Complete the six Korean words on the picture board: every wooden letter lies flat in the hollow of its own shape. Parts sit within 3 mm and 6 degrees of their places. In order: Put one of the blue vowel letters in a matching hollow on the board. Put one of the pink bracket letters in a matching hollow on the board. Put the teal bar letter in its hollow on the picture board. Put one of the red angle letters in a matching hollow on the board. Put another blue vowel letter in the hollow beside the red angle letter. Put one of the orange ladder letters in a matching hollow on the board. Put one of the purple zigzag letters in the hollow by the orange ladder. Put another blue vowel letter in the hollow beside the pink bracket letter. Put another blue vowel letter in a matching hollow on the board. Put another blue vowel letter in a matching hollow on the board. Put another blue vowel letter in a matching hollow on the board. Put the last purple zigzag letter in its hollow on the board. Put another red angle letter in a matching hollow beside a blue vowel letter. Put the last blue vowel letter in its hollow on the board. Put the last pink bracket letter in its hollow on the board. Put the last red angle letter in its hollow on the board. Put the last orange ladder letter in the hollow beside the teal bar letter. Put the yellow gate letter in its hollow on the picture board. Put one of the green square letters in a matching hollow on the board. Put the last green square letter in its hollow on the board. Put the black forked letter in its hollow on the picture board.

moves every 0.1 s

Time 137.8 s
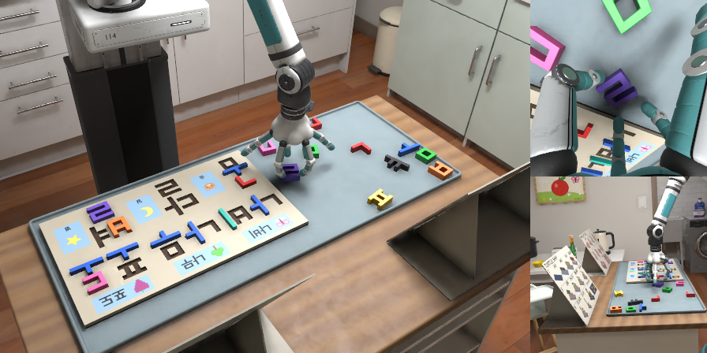C540 R520713516500600500512500401071t500457646i613464629m526535646r474535646l387463629e471566547

R498499499
hold
hold
hold
R499504501t500503500m498498500r502498500
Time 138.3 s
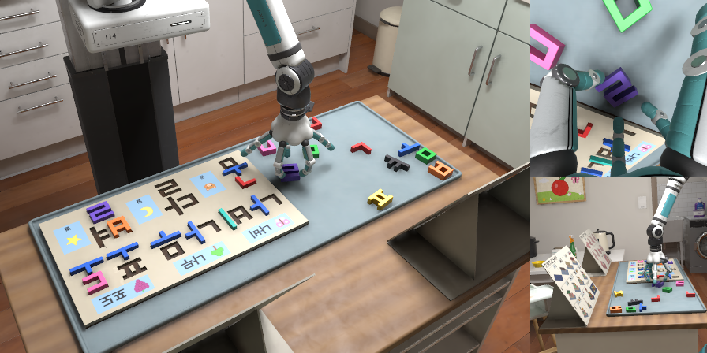C540 R520713516500600500512500401071t500457646i613464629m526535646r474535646l387463629e471566547

R498510501t500504500m497497500r502497500
R498512501t500504500m498497500r502497500
R499511500t500504500m498496500r502497500
R499506500t500504500m498497500r502497500
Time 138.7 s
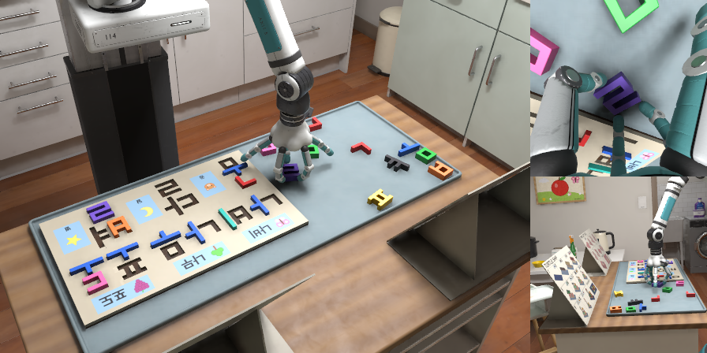C540 R520717516500600500512500401064t500461646i613464629m523532646r476533646l387463629e473569546

R499502500t500504500m498497500r502497500
Rt500504500m498497500r502497500
Rt500504500m498497500r502497500
Rt500499500m499499500r502497500
Rt500502499r500499500
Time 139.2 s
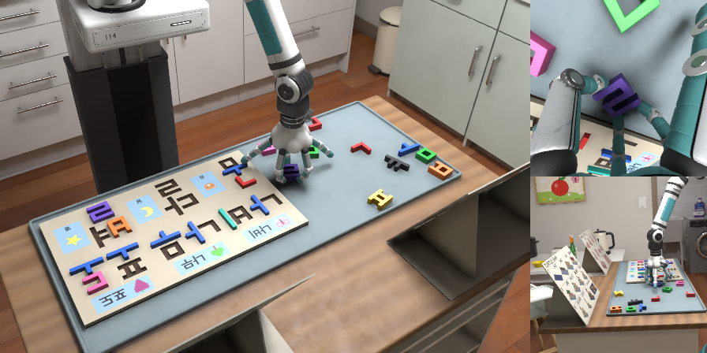C540 R520719516500600500512500401055t500465647i613464629m521529647r479529646l387463629e473570546

Ri497501503l503501503
Rt500504499i496501504l504502504
R498496501i495501504m499498500
R498492501t500502500i496501504r501499500l502501502
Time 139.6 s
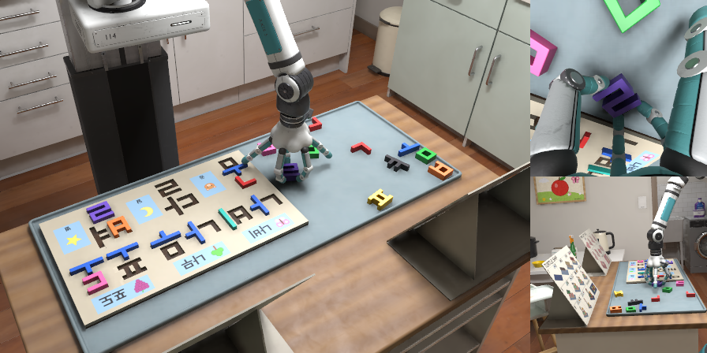C540 R520718516500600500512500401055t500466646i608465633m521529647r479529647l390465632e473570546

R498486500
R494482499500499500500
R484480497500496500500
R472481494500494500500i501500499m500498499l501500501
